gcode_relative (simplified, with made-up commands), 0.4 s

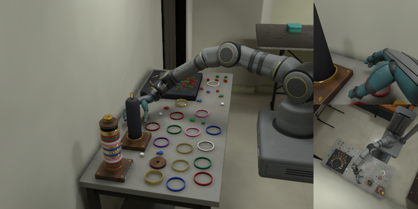R 638 -69 43, -1 75 -67, 99 10 10, 68, tips 13 -1 105, 17 79 106, 3 80 105. Base. Camera 262 980 709, 23 -85 -48, -97 -24 -4

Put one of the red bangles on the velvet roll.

G91 G1 X9.4 Y-38.4 Z0.9 A-0.3 B-0.2 C-6.3 S68.1
